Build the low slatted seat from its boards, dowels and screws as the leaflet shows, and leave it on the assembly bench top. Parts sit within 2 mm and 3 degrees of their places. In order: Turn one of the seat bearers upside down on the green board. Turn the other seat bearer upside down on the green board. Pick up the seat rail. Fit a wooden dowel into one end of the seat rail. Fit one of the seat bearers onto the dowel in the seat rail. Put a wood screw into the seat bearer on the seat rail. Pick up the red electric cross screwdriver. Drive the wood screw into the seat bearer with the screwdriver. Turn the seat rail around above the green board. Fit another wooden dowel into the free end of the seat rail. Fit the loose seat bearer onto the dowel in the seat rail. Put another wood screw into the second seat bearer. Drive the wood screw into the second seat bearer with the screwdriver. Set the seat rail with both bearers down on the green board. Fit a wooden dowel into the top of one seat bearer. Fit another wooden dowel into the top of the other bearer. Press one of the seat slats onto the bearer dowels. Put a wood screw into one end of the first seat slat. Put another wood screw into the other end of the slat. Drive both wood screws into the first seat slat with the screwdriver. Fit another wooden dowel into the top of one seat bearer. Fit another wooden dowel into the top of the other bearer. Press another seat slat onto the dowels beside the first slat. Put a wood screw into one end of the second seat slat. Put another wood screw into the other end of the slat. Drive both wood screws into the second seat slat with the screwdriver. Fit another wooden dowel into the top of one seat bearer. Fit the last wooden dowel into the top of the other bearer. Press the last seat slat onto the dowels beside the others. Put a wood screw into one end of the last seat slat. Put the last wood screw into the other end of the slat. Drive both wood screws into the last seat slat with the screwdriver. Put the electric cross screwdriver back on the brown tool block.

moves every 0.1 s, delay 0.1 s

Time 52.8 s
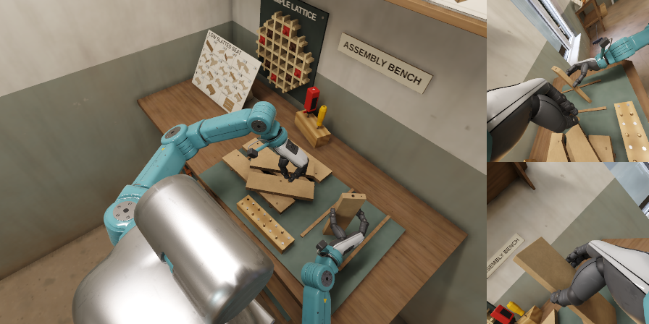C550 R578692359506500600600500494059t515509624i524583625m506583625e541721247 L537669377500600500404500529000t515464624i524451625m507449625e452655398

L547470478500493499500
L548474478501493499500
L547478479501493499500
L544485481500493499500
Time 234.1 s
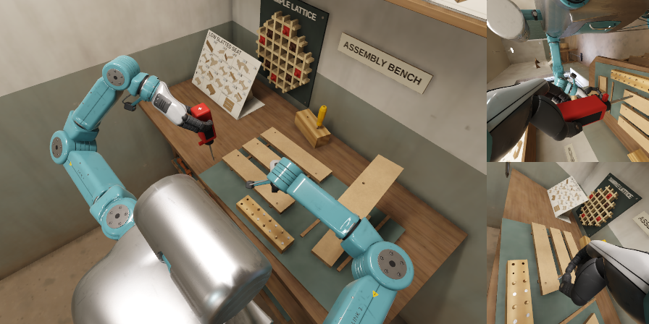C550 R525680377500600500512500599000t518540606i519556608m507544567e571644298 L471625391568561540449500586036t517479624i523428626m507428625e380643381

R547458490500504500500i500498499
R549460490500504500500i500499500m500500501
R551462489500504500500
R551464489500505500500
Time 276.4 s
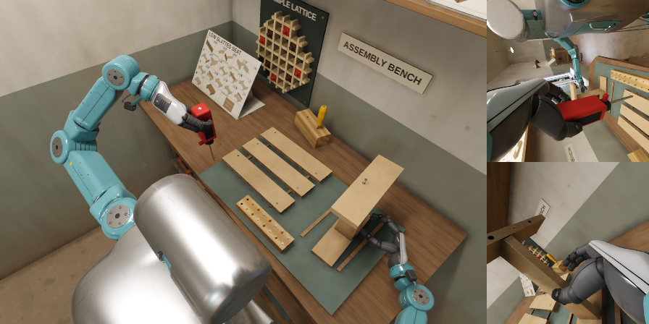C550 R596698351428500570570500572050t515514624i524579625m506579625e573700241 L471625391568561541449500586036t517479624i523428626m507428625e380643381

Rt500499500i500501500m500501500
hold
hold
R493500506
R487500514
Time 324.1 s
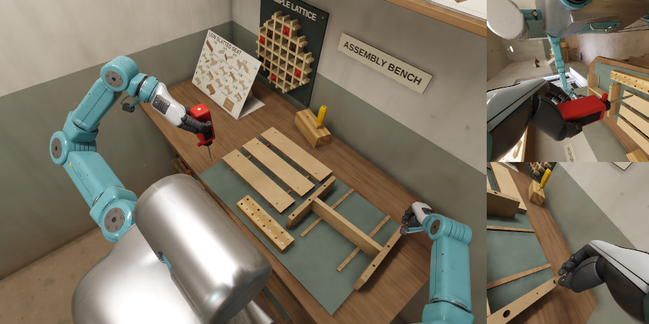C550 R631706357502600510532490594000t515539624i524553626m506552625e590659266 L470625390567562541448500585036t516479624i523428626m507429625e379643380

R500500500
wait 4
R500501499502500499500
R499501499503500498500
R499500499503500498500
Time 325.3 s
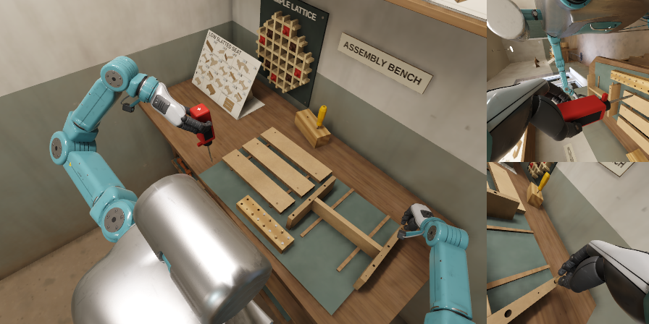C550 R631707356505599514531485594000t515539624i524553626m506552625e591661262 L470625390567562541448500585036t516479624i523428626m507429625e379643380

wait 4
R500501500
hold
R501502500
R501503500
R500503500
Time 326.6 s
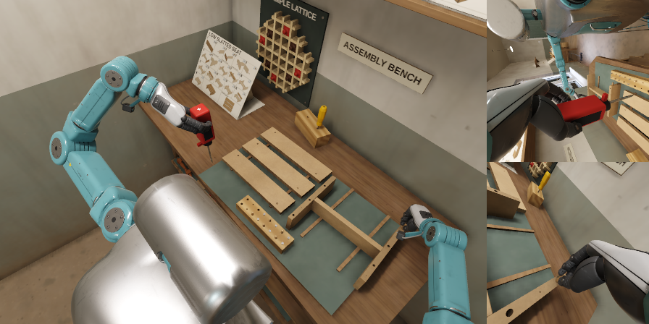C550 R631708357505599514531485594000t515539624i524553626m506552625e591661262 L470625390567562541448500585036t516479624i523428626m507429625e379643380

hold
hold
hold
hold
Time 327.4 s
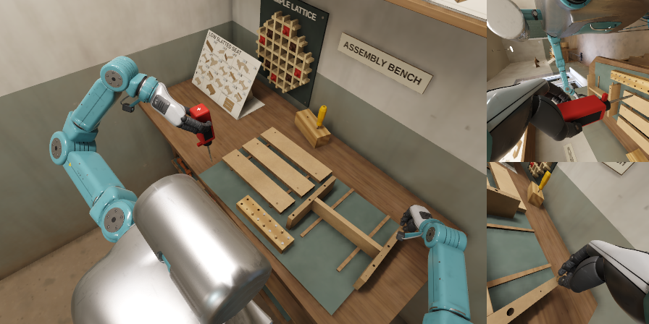C550 R631708356505599514531485594000t515539624i524553626m506552625e591661262 L470625390567562541448500585036t516479624i523428626m507429625e379643380

hold
hold
hold
hold
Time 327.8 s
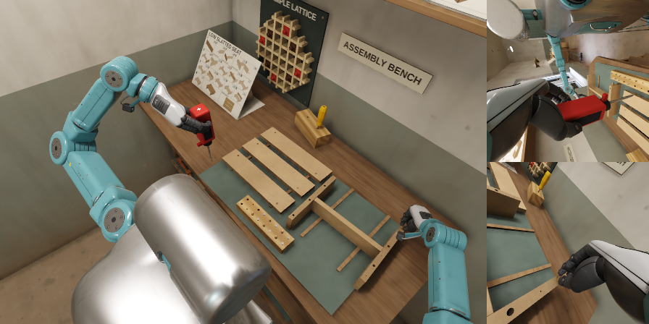C550 R631708356505599514531485594000t515539624i524553626m506552625e591661262 L470625390567562541448500585036t516479624i523428626m507429625e379643380

hold
hold
hold
hold
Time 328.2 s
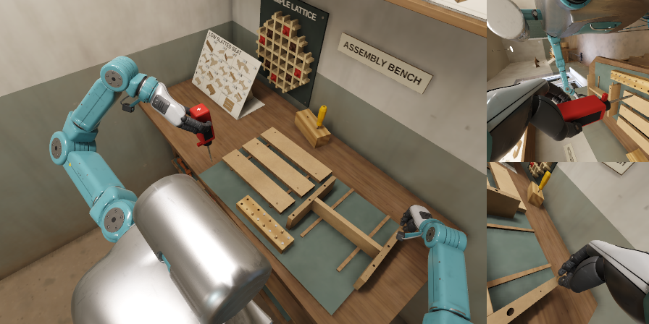C550 R631708356505599514531485594000t515539624i524553626m506552625e591661262 L470625390567562541448500585036t516479624i523428626m507429625e379643380

hold
hold
hold
hold
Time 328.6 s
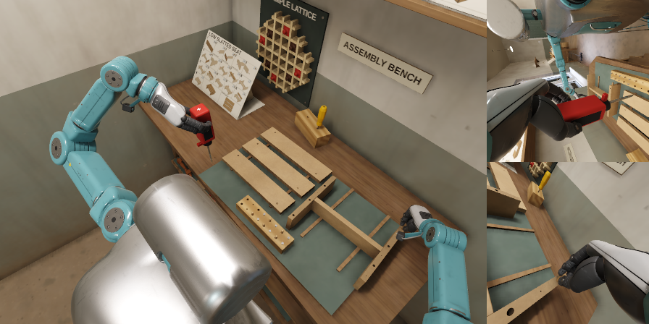C550 R631708356505599514531485594000t515539624i524553626m506552625e591661262 L470625390567562541448500585036t516479624i523428626m507429625e379643380

hold
hold
hold
hold
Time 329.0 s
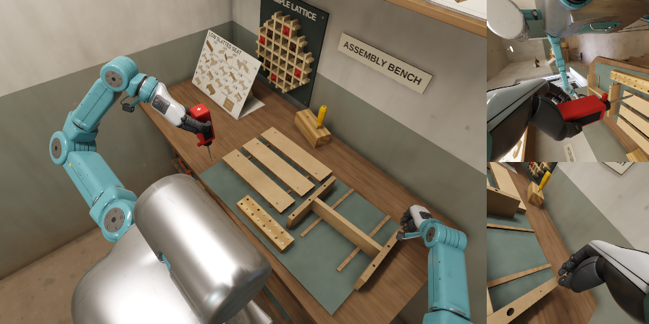C550 R631708356505599514531485594000t515539624i524553626m506552625e591661262 L470625390567562541448500585036t516479624i523428626m507429625e379643380

hold
hold
hold
hold
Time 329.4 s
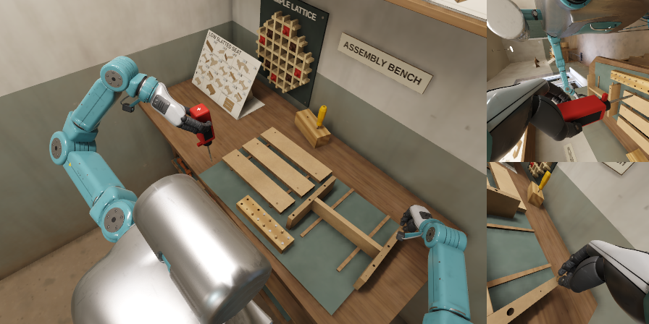C550 R631708356505599514531485594000t515539624i524553626m506552625e591661262 L470625390567562541448500585036t516479624i523428626m507429625e379643380

hold
hold
hold
hold
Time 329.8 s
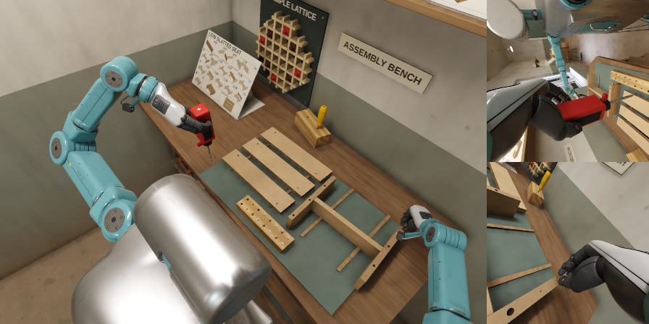C550 R631708356505599514531485594000t515539624i524553626m506552625e591661262 L470625390567562541448500585036t516479624i523428626m507429625e379643380

hold
Rt501503499
Rt500499499i500501499m500503500
Rt500494500i500506499m500508500
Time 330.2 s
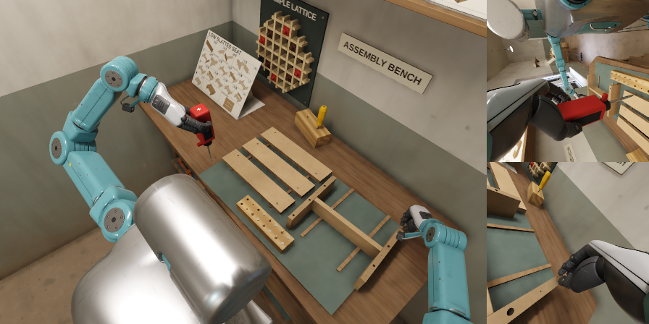C550 R631708356505599514531485594000t515539624i524553626m506552625e591661262 L470625390567562541448500585036t516479624i523428626m507429625e379643380

Rt500492501i501509500m500510501
R500499501t500493501i500508500m500508501
hold
Rt500499500i499501500
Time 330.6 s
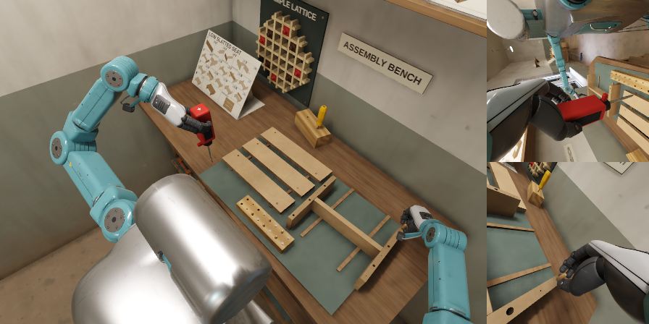C550 R631709356505599514531486594014t515532625i524562625m506561625e591662262 L470625390567562541448500585036t516479624i523428626m507429625e379643380

R500500500
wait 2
R500498500
R500494500
R500489499
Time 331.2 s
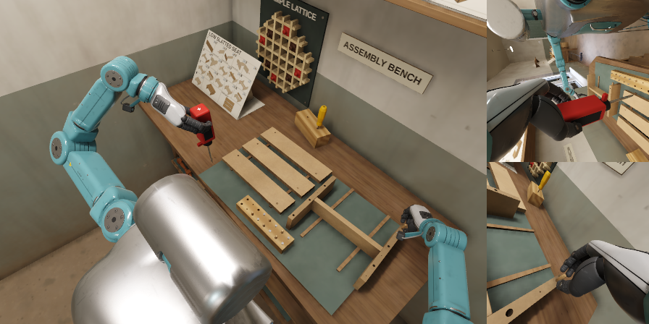C550 R631708357505599514531485594017t515531625i523563625m506563626e591661262 L470625390567562541448500585036t516479624i523428626m507429625e379643380

R500483499
R496478500500499500500
R485478503499497500500
R473479505499495500500
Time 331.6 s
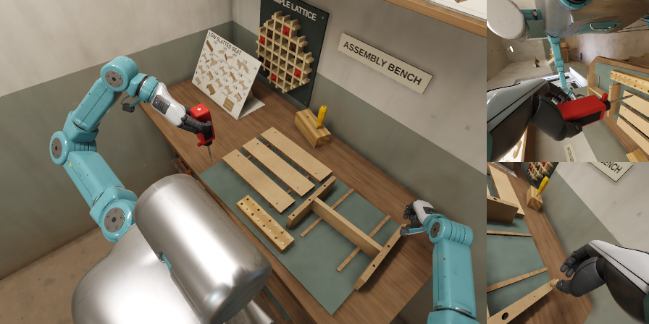C550 R629701357505599514530486594017t515531625i523563625m506563626e591659262 L470625390567562541448500585036t516479624i523428626m507429625e379643380

R461479506498493500500
R452479507498492500500e503488498
R445481509498492501500e501489499
R441485510498492501500e500490504
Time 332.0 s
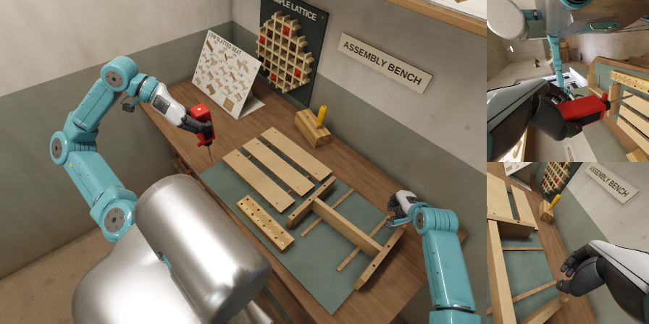C550 R612692359504599512521488597017t515531625i523563625m506563626e592655260 L470625390567562541448500585036t516479624i523428626m507429625e380643380

R439489510498492501500
R439493510498492500500
R439496510498492501500
R439498510498492501500
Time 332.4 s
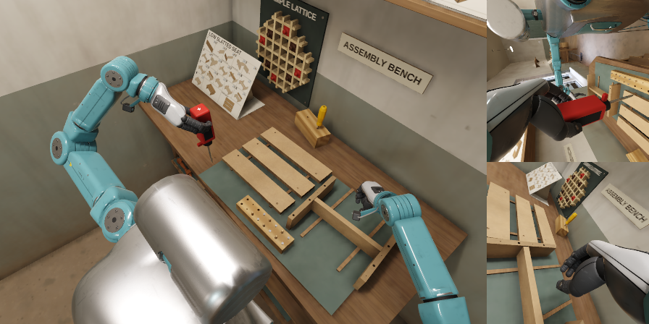C550 R587688363503600509510490599017t515531625i523563625m506563626e592652263 L470625390567562541448500585036t516479624i523428626m507429625e380643381

R438501510498493501500
R438503510498493500500e491497524
R439506509498493500500e489497526
R439508510498493500500
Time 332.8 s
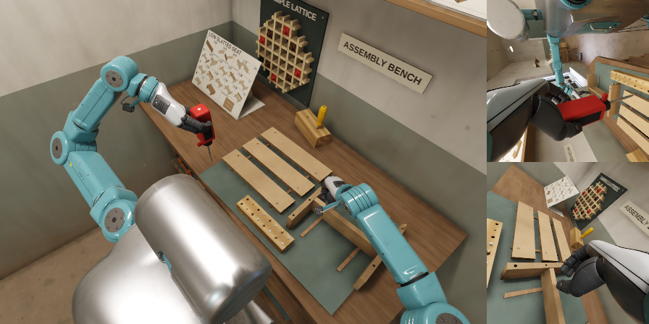C550 R561688368502600507499493600017t515531625i523563625m506563626e589651272 L470625390567562541448500585036t516479624i523428626m507429625e380643381

R439512510498492501500
R440514510498492501500
R441516509498492501500
R443519509498492500500e476507531
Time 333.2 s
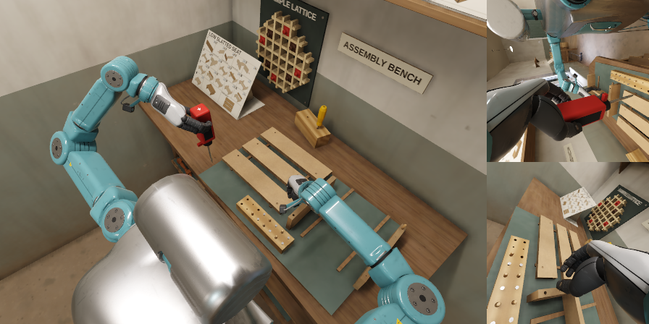C550 R535693372501600504488496599017t515531625i523563625m506563626e582652285 L470625390567562541448500585036t516479624i523428626m507429625e380643380

R446524509498492500500e475509529
R451526508499493500500e474512526
R458527506499493501500
R468528505499494501500
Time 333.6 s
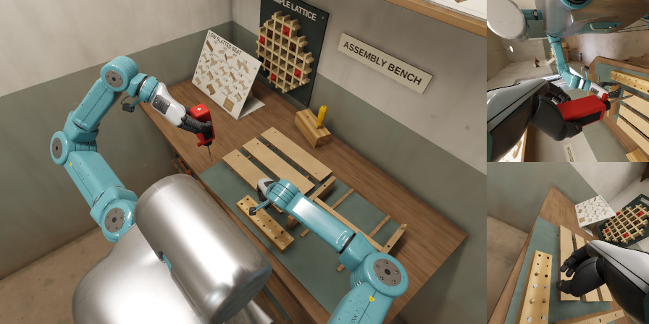C550 R514704375501600501478499597017t515531625i523563625m506563626e571656297 L470625390567562541448500585036t516479624i523428626m507429625e380643381

R481529503499496500500
R492525501500498500500
R498514500
hold
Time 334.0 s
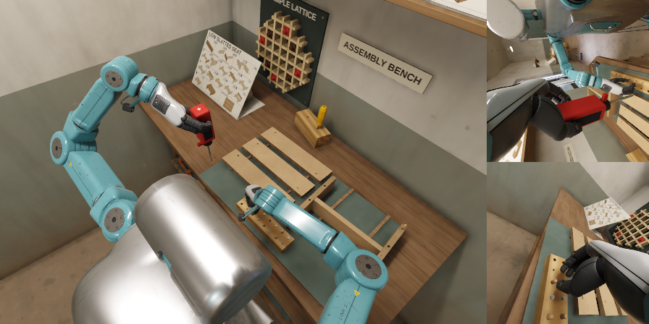C550 R506714376500600500473500596017t515531625i523563625m506563626e565663301 L470625390567562541448500585036t516479624i523428626m507429625e380643381

R500500500
hold
hold
R501509500
R501518500
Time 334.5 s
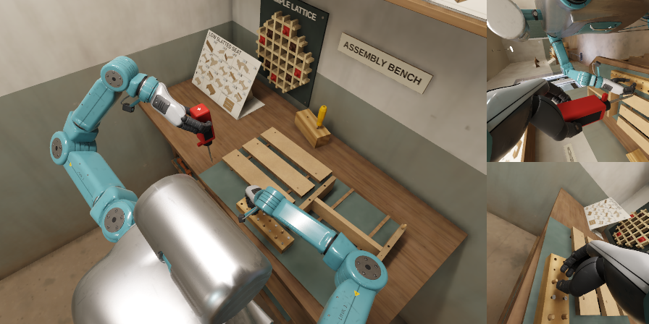C550 R506715376500600500473500596017t515531625i523563625m506563626e565664301 L470625390567562541448500585036t516479624i523428626m507429625e380643381

R500519500
R499514500
R500508500
hold
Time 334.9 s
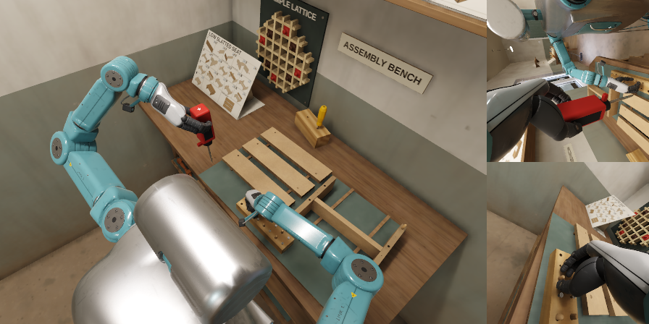C550 R506722376500600500473500596017t515531625i523563625m506563626e564668300 L470625390567562541448500585036t516479624i523428626m507429625e380643381

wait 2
Rt500506500i500495500m500494500
hold
Rt500506500i500494500m500494500
Rt500506500i500494500m500494500
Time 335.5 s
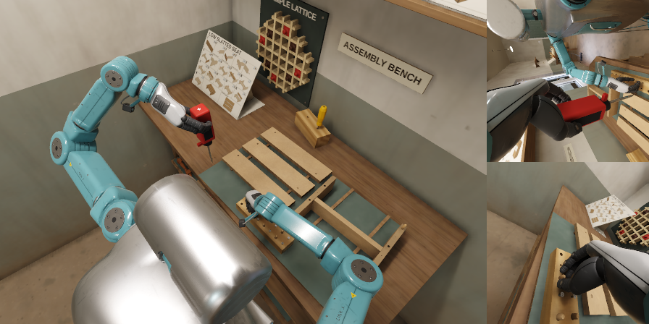C550 R507722376500600500473500596009t515535625i524559626m506559626e564668300 L470625390567562541448500585036t516479624i523428626m507429625e380643381

Rt500505500i500494500m500494500
Rm500497499
Rt501503499i500499499
Rt501503498m500501499
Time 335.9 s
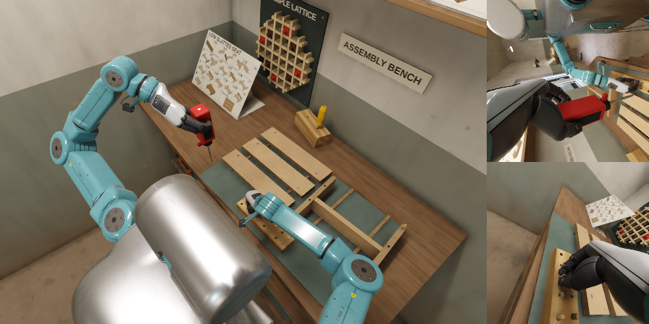C550 R507722376500600500473500596000t515539625i524554626m506552626e564668300 L470625390567562541448500585036t516479624i523428626m507429625e380643381

hold
hold
R500498500
R500496500
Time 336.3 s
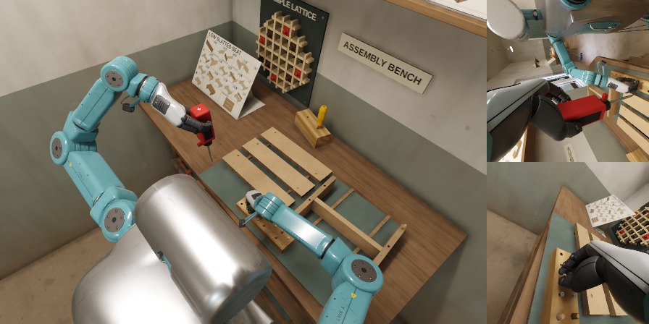C550 R507722376500600500473500596000t515539624i524555626m506553625e564668300 L470625390567562541448500585036t516479624i523428626m507429625e380643381

R500493501
R500490500
R500485500e502488502
R500481500
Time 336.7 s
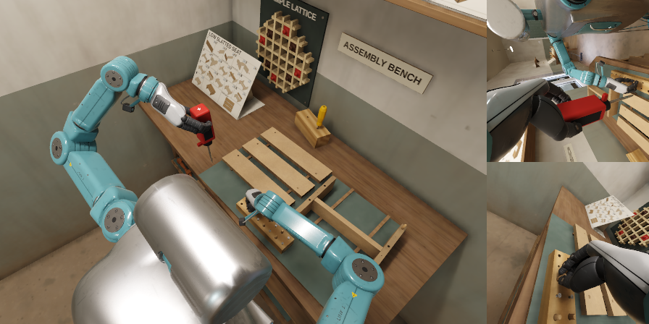C550 R507720376500600500473500596000t515540624i524555626m506554625e564667300 L470625390567562541448500585036t516479624i523428626m507429625e380643381

R501476500i499497499
R504471501500502500500
R514468505500505500500
R528469510500509500500
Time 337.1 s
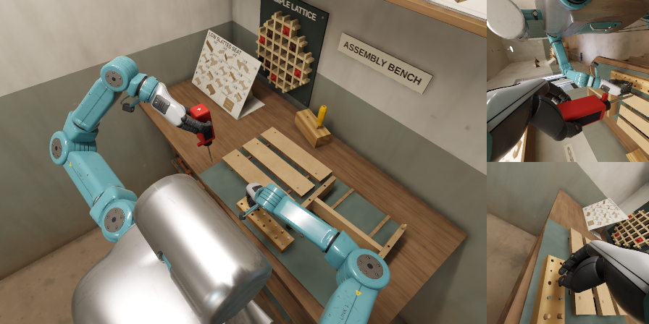C550 R507710376500600500474500596000t515540624i524555626m506554625e566661301 L470625390567562541448500585036t516479624i523428626m507429625e379643380

R541472515500512500500
R549476517500513500500
R553481518500512500500e509486494
R555485519500512500500e506487496
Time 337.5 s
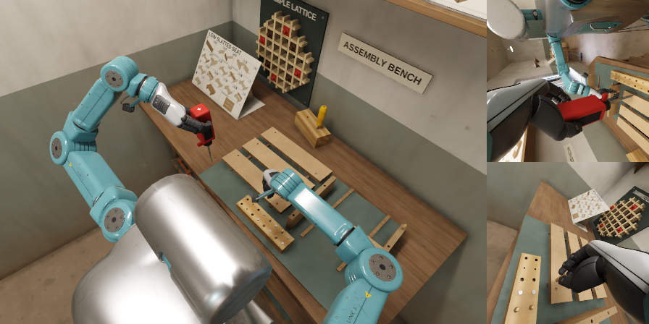C550 R523698382500600500489500599000t515540624i524555626m506554625e569655299 L470625390567562541448500585036t516479624i523428626m507429625e379643380

R556489520500512500500
R557493520500512500500
R556498520500512499500
R553502519500512499500
